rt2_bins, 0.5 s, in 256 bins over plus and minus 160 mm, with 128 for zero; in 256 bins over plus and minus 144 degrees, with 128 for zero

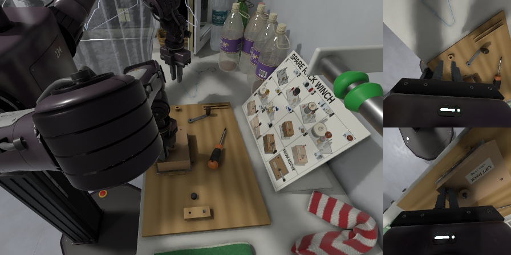R 357 -51 82, 1 0 -100, 58 81 0, 8. L 415 271 155, 0 0 -100, 76 -65 0, 19. Base. Camera 411 -460 626, 6 69 -72, 100 -9 0

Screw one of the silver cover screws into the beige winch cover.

0 128 128 128 128 128 94 255 128 128 128 128 128 128 212 128 128 128
